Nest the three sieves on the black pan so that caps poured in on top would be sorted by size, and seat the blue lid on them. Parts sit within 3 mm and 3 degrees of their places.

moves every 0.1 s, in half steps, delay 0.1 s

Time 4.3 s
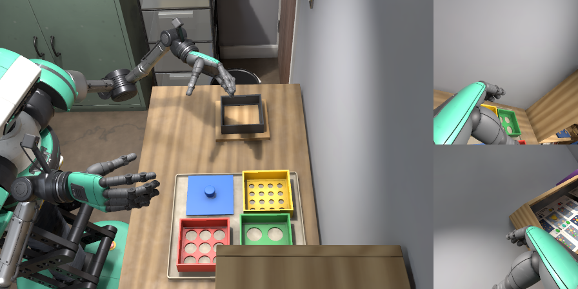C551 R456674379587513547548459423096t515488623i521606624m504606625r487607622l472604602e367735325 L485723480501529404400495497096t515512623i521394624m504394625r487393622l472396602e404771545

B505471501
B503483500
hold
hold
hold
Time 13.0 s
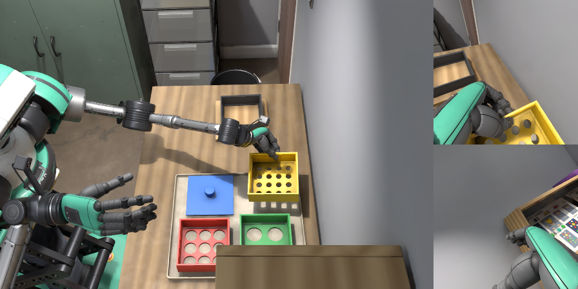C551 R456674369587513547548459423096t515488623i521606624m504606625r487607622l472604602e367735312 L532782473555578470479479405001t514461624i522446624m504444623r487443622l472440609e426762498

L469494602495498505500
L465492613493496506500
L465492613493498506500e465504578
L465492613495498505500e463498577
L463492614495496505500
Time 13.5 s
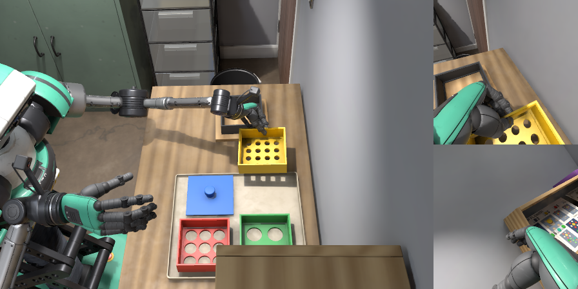C551 R456674369587513547548459423096t515488623i521606624m504606625r487607622l472604602e367735312 L525781499553579468482474405001t514461624i522446624m504444623r487443622l472440609e419765516

L463494612493496506500
L465494611493496506500
L465492613495498505500
L465492613495496505500
L465492613495496505500e465478550
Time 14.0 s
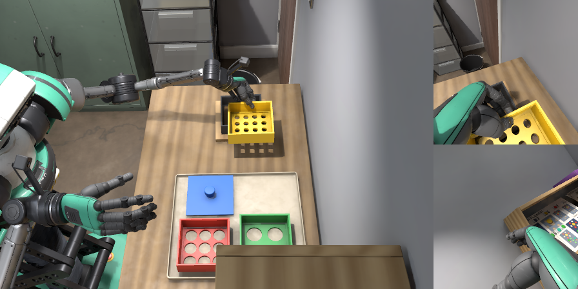C551 R456674369587513547548459423096t515488623i521606624m504606625r487607622l472604602e367735312 L516780528550580466485469406001t514461624i522446624m504444623r487443622l472440609e409764532

L466494607495496505500
L471502587497498505500
L479512560497498503500
L489508531
L496502511
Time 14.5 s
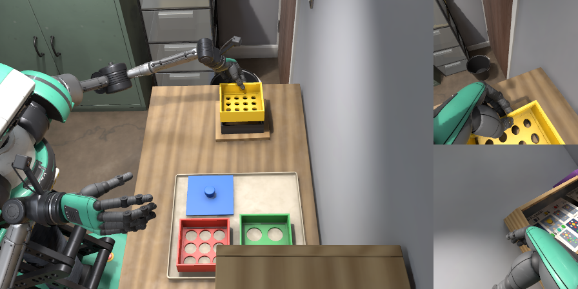C551 R456674370587513547548458423096t515488623i521606624m504606625r487607622l472604602e367735312 L509782550548580465489466407001t514461624i522446624m504444623r487443622l472440609e401761542

hold
hold
L499506496503500503500
L499512494503500505500
L499514494503500505500
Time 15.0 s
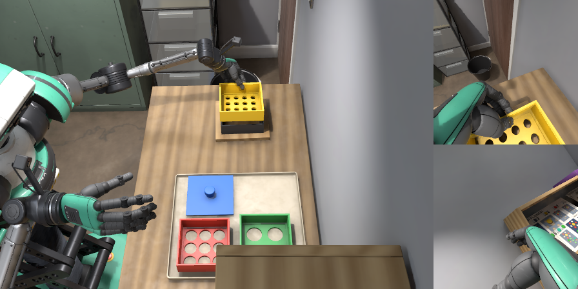C551 R456674369587513547548458423096t515488623i521606624m504606625r487607622l472604602e367735312 L509783550547582467489468406001t514461624i522445624m504444623r487443622l472440609e401761541

L501508498
L504504499
L507498502498500499500
L503500503499500494500
L499502504502500491500
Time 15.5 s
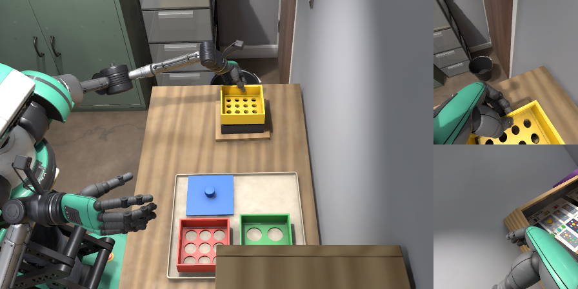C551 R456674369587513547548459423096t515488623i521606624m504606625r487607622l472604602e367735312 L510785550547582467489468406001t514461624i522445624m504444623r487443622l472440609e402761540

L495504505506500492500
L496500507509500496500
L497498503508500500500t500491497r500502499
L498498499506500501500t501485495m501509496r501504499
L499500496t503480492m501508496r501502499
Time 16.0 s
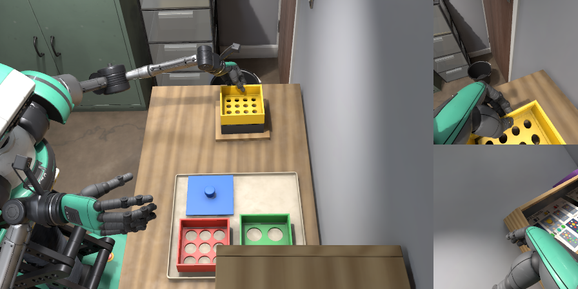C551 R456674369587513547548459423096t515488623i521606624m504606625r487607622l472604602e367735312 L510785551550582472488475404002t514463625i522446624m504446623r487444622l472440609e400762542

L499502496t504475490i499508497m501507497
L499502496t504473488m500506497
Lt504472487i499509496r499500500
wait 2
Lt500495498i499508497m500506497r500501500
L500498500t500498499i500503499m500502499
L500496498t500501500i500499500m500499500r501500500
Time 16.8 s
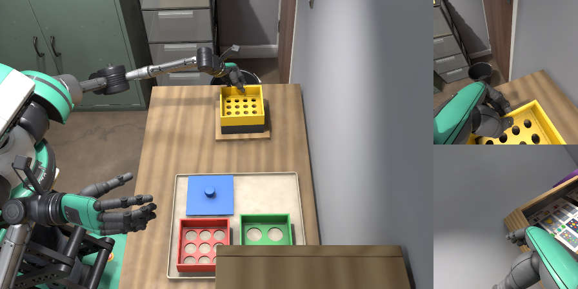C551 R456674369587513547548459423096t515488623i521606624m504606625r487607622l472604602e367735312 L510786550550582473488476404001t515461624i521445624m504445623r487444622l472440609e400762542

L500492498r500498500l500498500
L500470498t501500500i500497500m500497500r500497500l500497500
L499446496t500501500i500498500m500497500r500497500l500496500
L494424483501504498500t500507499i500494500m500493500r500493500l500494500
L488414466505510497500t500509500i500492501m500491502r500491500l500493500e499476515
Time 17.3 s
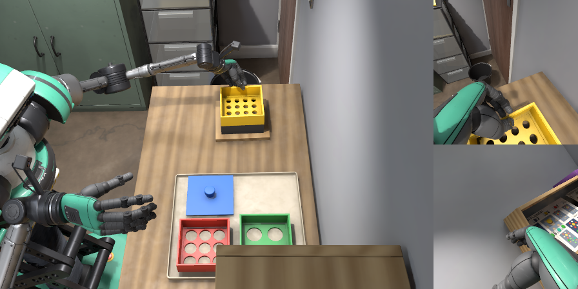C551 R456674369587513547548459423096t515488623i521606624m504606625r487607622l472604602e367735312 L510778550550582473488475404007t515464625i522442624m504441623r487441622l472437609e401760542

L478420442508518492500l500495500
L470436419510526489500m500497501
L467450407510530489500i499498500
L467458403510530489500
L466470399509530487500
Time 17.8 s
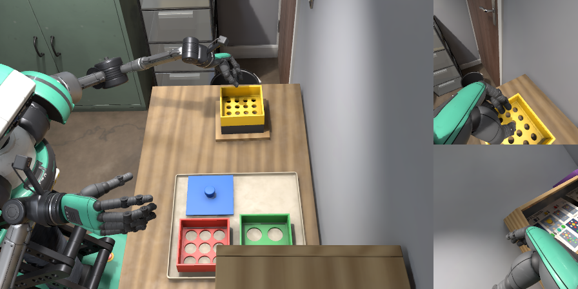C551 R456674369587513547548458423096t515488623i521606624m504606625r487607622l472604602e367735312 L504762534551581470471484406023t515472624i521435625m504434625r487433622l472431609e398758546

L465482397509530487500
L465496395509530487500e482508504
L465508395512530489500e484510504
L465518395512530489500e487514499
L465526395510530489500e489520496
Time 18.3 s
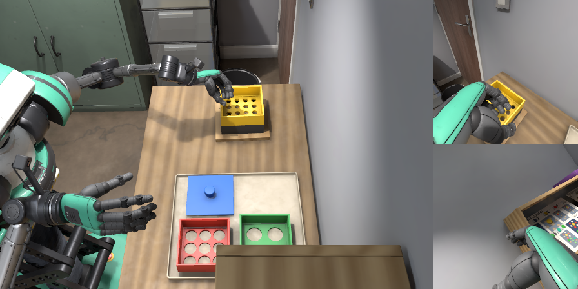C551 R456674369587513547548458423096t515488623i521606624m504606625r487607622l472604602e367735312 L493759505551578465445499417024t515473625i521434625m504434625r487433622l472431609e393761547

L465526397507530488500e492520492
L465528397510528489500m500500501e497522488
L463526398510528489500e503524485
L465524397509528487500e506526480
L465528397509530487500e507530476
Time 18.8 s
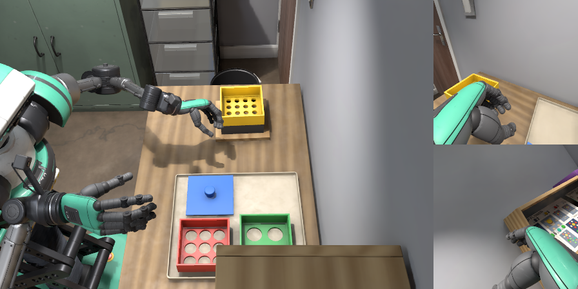C551 R456674369587513547548458423096t515488623i521606624m504606625r487607622l472604602e367735312 L485765481550577460428511432024t515473625i521434625m504434626r487433622l472431609e393765544

L465524397509530487500e510530471
L463526398510528489500e513530468
L465524397510528489500e516530463
L465526397510528489500e515532459
L465528397509528487500e514532457
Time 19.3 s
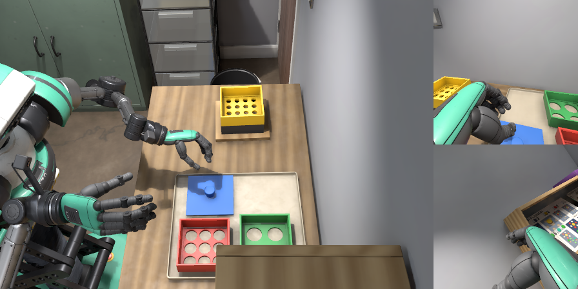C551 R456674369587513547548459423096t515488623i521606624m504606625r487607622l472604602e367735312 L474772452547575454414526455024t515473625i521434625m504434626r487433622l472431609e396775534

L465526397509528487500e514530456
L465526397512528489500e514528454
L463524398512528489500e515526451
L463524398509530487500e515524451
L466526399509530487500e515522449
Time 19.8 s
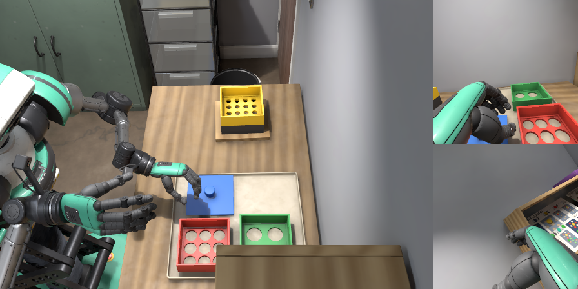C551 R456674369587513547548458423096t515488623i521606624m504606625r487607622l472604602e367735312 L466778428543575451410537478024t515473625i521434625m504434626r487433622l472431609e399781524

L467528403510528489500e513518452
L475536428508524492500
L483540457506520492500
L494530483503512495500
hold
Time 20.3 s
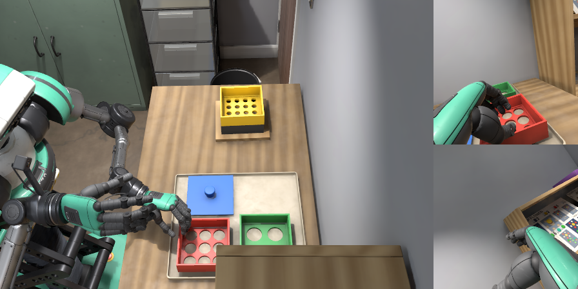C551 R456674369587513547548459423096t515488623i521606624m504606625r487607622l472604602e367735312 L458787407539576448411546502024t515473625i521434625m504434626r487433622l472431609e401785515

hold
hold
L501522498500496500500
L503548495500494500500
L501562496e483514496
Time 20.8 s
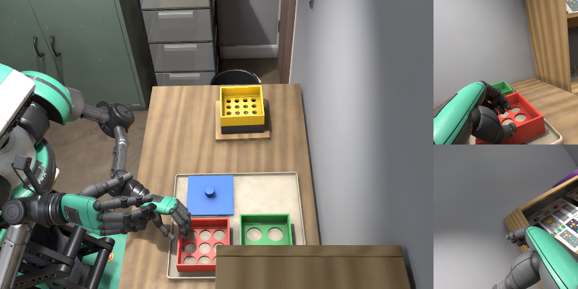C551 R456674369587513547548459423096t515488623i521606624m504606625r487607622l472604602e367735312 L459790407539576447412547503024t515473625i521434625m504434626r487433622l472431609e400786515

L500554498e486508501
L498534500
hold
L500500500
L500500500
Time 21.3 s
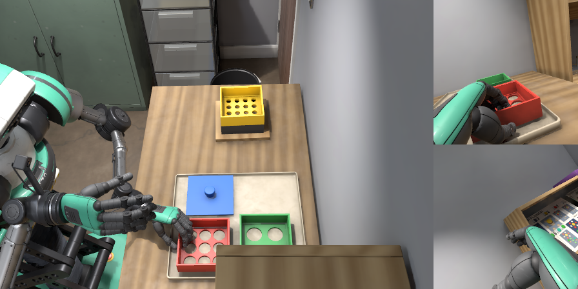C551 R456674369587513547548459423096t515488623i521606624m504606625r487607622l472604602e367735312 L459801406540576448412547501024t515473625i521434625m504434626r487433622l472431609e397788514

Lt501492500i501506500m500507500r500507500l500506500
Lt502484499i501508500m499506501
Lt502484498i501508499m500506501r500507500
Lt502486497i500510497m500507499r500505500l500501500
Lt502483495i499511496
Lt502479492
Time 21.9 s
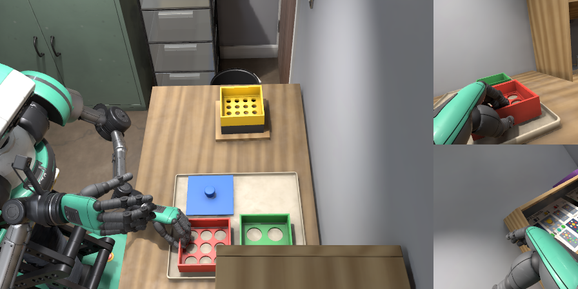C551 R456674369587513547548459423096t515488623i521606624m504606625r487607622l472604602e367735312 L459801406540576448412547501003t516460624i522441625m504444626r487442622l472437609e397788514

Lt502476490i499511496
Lt501477490m500504499
Lt501477490m500506498
Lt501477489m500509497
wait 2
L500496500
L500492500t497496497m502503497
L500476500t497494496m502504497
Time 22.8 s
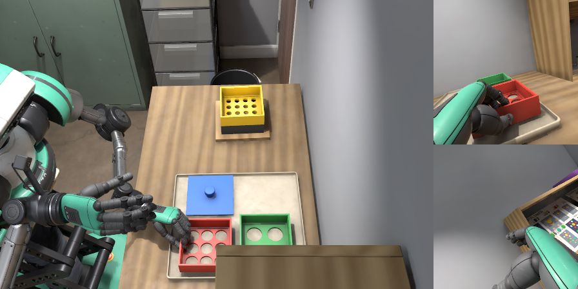C551 R456674369587513547548459423096t515488623i521606624m504606625r487607622l472604602e367735312 L459800406539576448412547501001t516457624i522439626m503444627r487443622l472436609e397788514

L500456500t498492494
L500436500t499486492m501506496
L498426500t499481491e527484493
L498432500m500507497
L500448500
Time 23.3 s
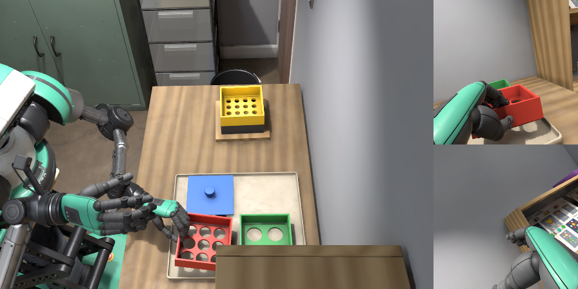C551 R456674369587513547548459423096t515488623i521606624m504606625r487607622l472604602e367735312 L459787406539576448412547501002t516460622i522441625m505445625r487443622l472436609e402785513

L500472500
hold
hold
hold
L509496522501490496500
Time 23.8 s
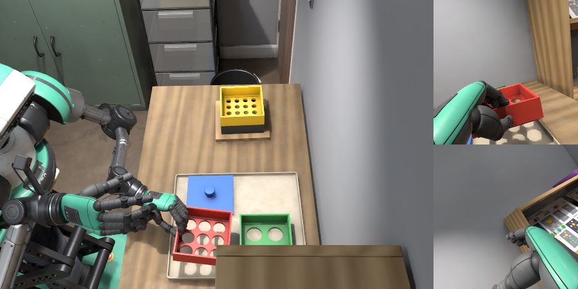C551 R456674369587513547548459423096t515488623i521606624m504606625r487607622l472604602e367735312 L459782406539576448412547501002t516460622i522441625m505445625r487443622l472436609e403785512

L519492545501480496500
L526488568501470496500e492498516
L531486577501464496500e494496518
L537486584501460496500e494496516
L537486584503460495500e495498512
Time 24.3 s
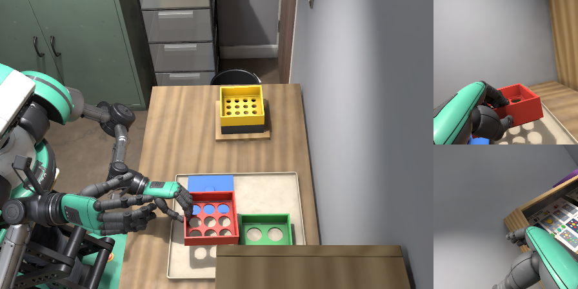C551 R456674369587513547548459423096t515488623i521606624m504606625r487607622l472604602e367735312 L465780421552575459415549482002t516460622i522441625m505445625r487443622l472436609e401784516

L537486584503462495500e496498511
L537486584503462495500e498498509
L537486584503460495500e501496506
L537486584503460495500e503494503
L537486584502460493500e505494503
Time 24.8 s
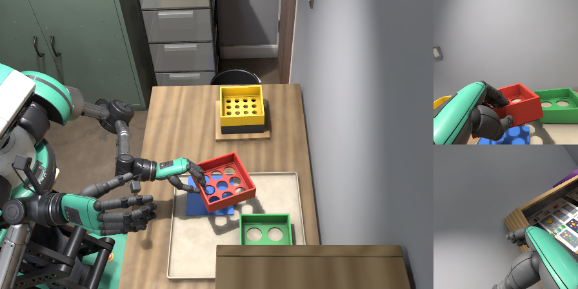C551 R456674369587513547548459423096t515488623i521606624m504606625r487607622l472604602e367735312 L475778441563574478425552458002t515460622i522441625m505445625r487443622l472436609e401784518

L538486583502460493500e506494501
L538486581503460495500e510494498
L538484581501460496500e512492497
L538486581501462496500e514492497
L538486583503462495500e516490496
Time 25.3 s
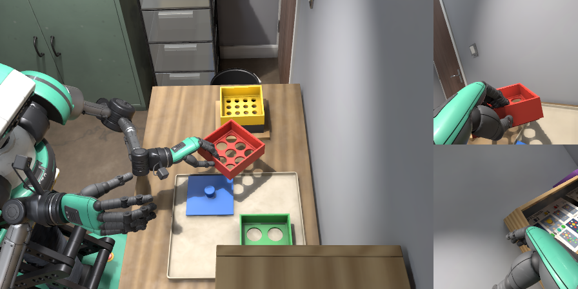C551 R456674369587513547548459423096t515488623i521606624m504606625r487607622l472604602e367735312 L486774465570571504448555434002t515460622i522441625m505445625r487443622l472436609e403781519

L538486583503460495500e517488494
L538486583503460495500e520486491
L538486581503462495500
L538490581503462497500
L540490583503460495500
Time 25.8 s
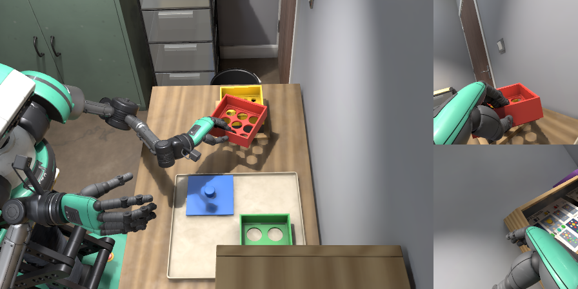C551 R456674369587513547548459423096t515488623i521606624m504606625r487607622l472604602e367735312 L497771487567569529475557422002t515459622i522441625m505445625r487443622l472436609e408779517

L540492583503460495500
L540496583503462495500e529478485
L538498581503464497500e531474484
L532506566503470497500
L523512546501478498500
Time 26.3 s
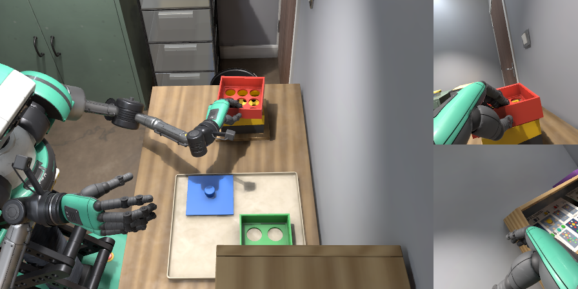C551 R456674369587513547548459423096t515488623i521606624m504606625r487607622l472604602e367735312 L506770507556567549501558419002t515459622i522441625m505445625r487443622l472436609e413775513

L512512524501488498500
hold
hold
hold
hold
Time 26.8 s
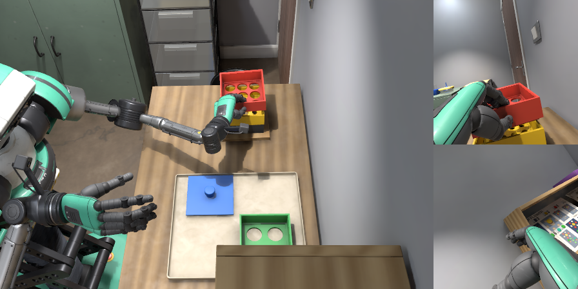C551 R456674369587513547548459423096t515488623i521606624m504606625r487607622l472604602e367735312 L509772514551566555511558420002t515459622i522440625m505445625r487443622l472436609e416773511

L498508499500500502500
L498516500
L498516500500500502500
L496510501
L493504498
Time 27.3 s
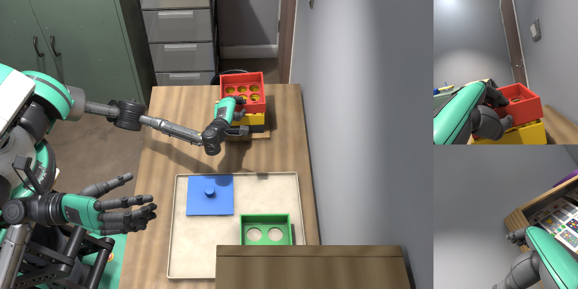C551 R456674369587513547548459423096t515488623i521606624m504606625r487607622l472604602e367735312 L509776514551567555510558419002t515459622i522440625m505445625r487443622l472436609e415774510

L491500498500500502500
L493498496499500506500
L499500496498500509500
L502500493498500507500
L502500493495500503500
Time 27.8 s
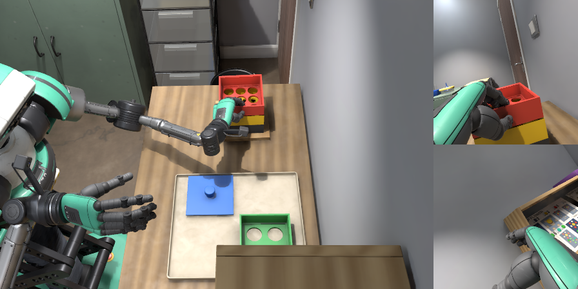C551 R456674369587513547548459423096t515488623i521606624m504606625r487607622l472604602e367735312 L508776513548570553507557418002t515459622i522440625m505445626r487443622l472436609e415774510

L501500498494500499500
L500500502494500499500
L499500502
L499500504
hold
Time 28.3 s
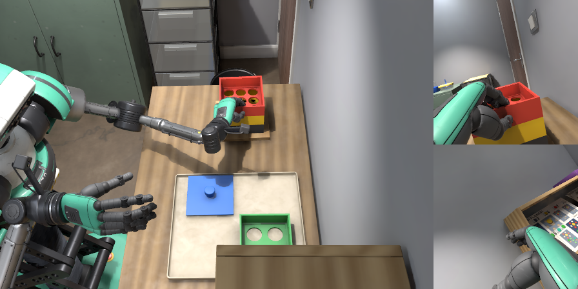C551 R456674369587513547548459423096t515488623i521606624m504606625r487607622l472604602e367735312 L508777513547572550507554416001t515459622i522440625m505445626r487443622l472436609e415774510

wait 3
L498498500500500500500t500487495i499508497m499501500
Lt500496498i500503499m500501500
L498496500t500501500i500499500m500499500r500499500l500499500
L500492500t500502500i500499500r500498500l500498500
L500470500t500502500i500498500m500498499r500497500l500497500
L501448496498502500500t500502500i500498500m500498500r500497500l500497500
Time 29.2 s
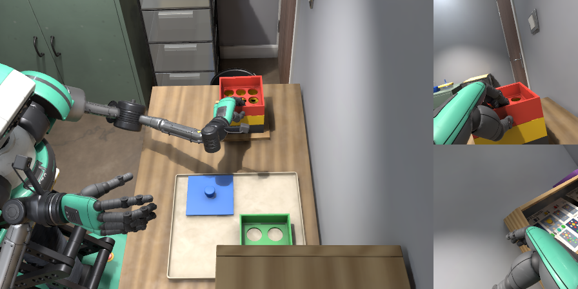C551 R456674369587513547548459423096t515488623i521606624m504606625r487607622l472604602e367735312 L508776513547572550507554416006t515462622i522438625m505443626r487441622l472435609e415774510

L503430479494502499500t500506501i500495500m500493500r500493500l500495500e521474495
L507430453489504498500t500508501m500492500r500493500e527478469
L512452423481508498500t500508502i499498500l500499500e523494435
L518482403475510498500t500506501e517502418
L520506394473510498500i499500500e514500423
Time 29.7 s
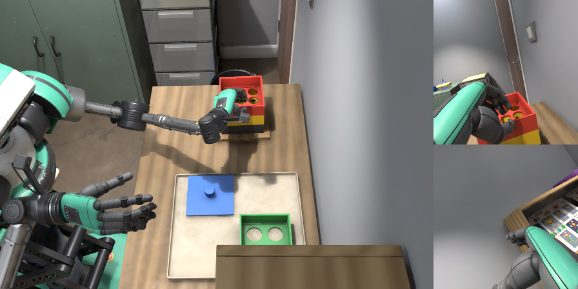C551 R456674369587513547548458423096t515488623i521606624m504606625r487607622l472604602e367735312 L510762502550577540504545411021t515470624i521434625m504434626r487433622l472430610e421770499

L520518394474510496500e510496432
L519528397474512496500
L519528397472512496500
L517532397473512498500
L519532397473512498500
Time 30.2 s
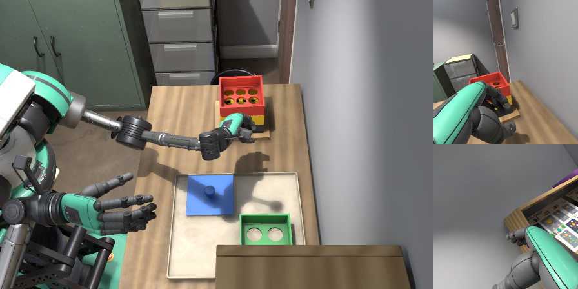C551 R456674369587513547548459423096t515488623i521606624m504606625r487607622l472604602e367735312 L515767477554582519497525403023t515472624i521434625m504434626r487433622l472431610e422769485

L519532397472512496500
L519530397472512496500e502482456
L519532397472512496500e510472473
L519532399473512498500e514466480
L519532399473512498500e514464480
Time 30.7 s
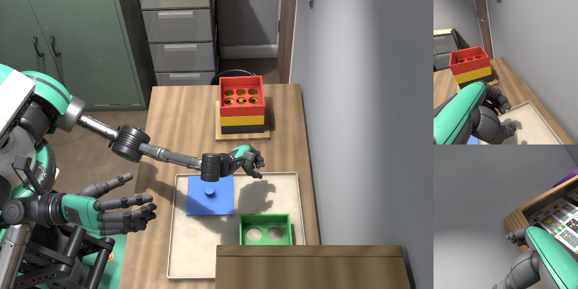C551 R456674369587513547548459423096t515488623i521606624m504606625r487607622l472604602e367735312 L520776446557582491486499401023t515472624i521434625m504434626r487433622l472431610e423763471

L518534405473512498500e512464481
L512540431475510498500e507480494
L507542461479508499500e502500508
L503530487t500501500e500508510
L501512498496502499500e499506506
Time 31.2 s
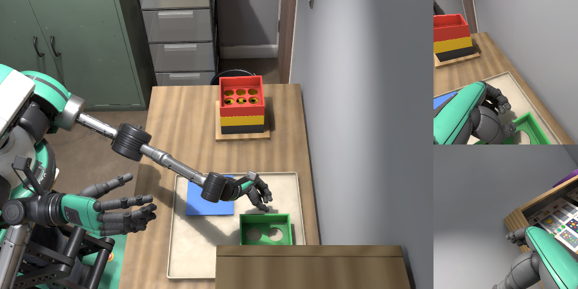C551 R456674369587513547548459423096t515488623i521606624m504606625r487607622l472604602e367735312 L523785427556578472479481404023t515472624i521434625m504434626r487433622l472431610e425759469

hold
hold
L500522500t500498500i500502500m500502499r500502499l500502500e501502504
L500546498t500497499e499504504
L500558500t501488497i500507498m500504498r500502500e496510501
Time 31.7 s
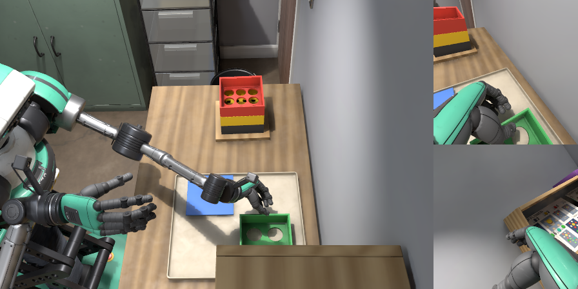C551 R456674369587513547548459423096t515488623i521606624m504606625r487607622l472604602e367735312 L523788427556577470478479405023t515473624i521434625m504434626r487433622l472432610e425759470

L500552500t500499500i500502500m499500500e493512498
L498534500t501491498i500505498m500502499e496508499
Lt500506502i500497501m500498501e498502500
Lt500504502m500499501
Lt499506502
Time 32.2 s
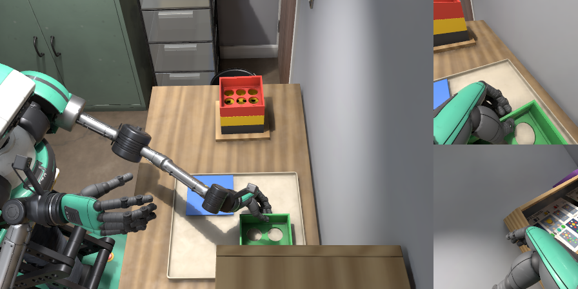C551 R456674369587513547548459423096t515488623i521606624m504606625r487607622l472604602e367735312 L523798427556577470478479405014t516467623i521438624m504436625r487435622l472433610e424761470

Lt500495501i500506500m500506501r500507500l500506500
Lt502485498i500509498m500510497l500508500
Lt502485498i500509498m500511496r500507500
Lt501489498i500510497m500511495r500505500
L500498500t501486496i500510497m501510496
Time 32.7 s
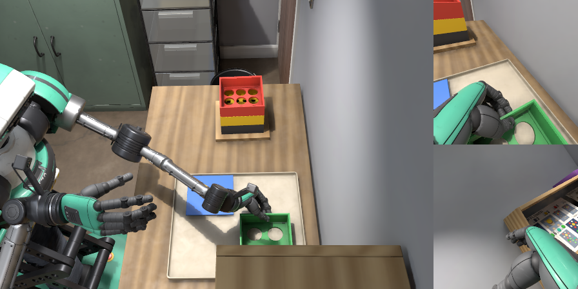C551 R456674369587513547548459423096t515488623i521606624m504606625r487607622l472604602e367735312 L523798427556577470478479405003t516462624i521443624m504444623r487442622l472440610e424761470

Lt502480493m501510495
Lt502475490i499512495m501511493
Lt502473488
Lt502472487
Lt502471486
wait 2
L500496500
L500490500
